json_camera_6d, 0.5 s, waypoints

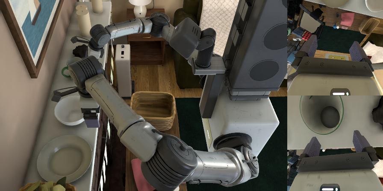R -271 -166 1318, -42 63 65, -11 -75 66, 94. L -157 50 853, 0 66 75, -2 -75 66, 94. Base. Camera 2383, 0 -66 -75
{"right": {"position": [-0.271, -0.166, 1.318], "rotation": [-0.898, -0.205, -0.388, -0.113, -0.747, 0.656], "gripper": 0.094}, "left": {"position": [-0.157, 0.050, 0.853], "rotation": [-1.000, 0.008, -0.014, -0.015, -0.753, 0.657], "gripper": 0.094}, "base": [0.000, 0.000, 0.000]}

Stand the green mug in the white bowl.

{"right": {"position": [-0.306, -0.151, 1.304], "rotation": [-0.904, -0.268, -0.334, -0.019, -0.754, 0.657], "gripper": 0.094}, "left": {"position": [-0.157, 0.050, 0.853], "rotation": [-1.000, 0.008, -0.014, -0.015, -0.753, 0.657], "gripper": 0.094}, "base": [0.000, 0.000, 0.000]}
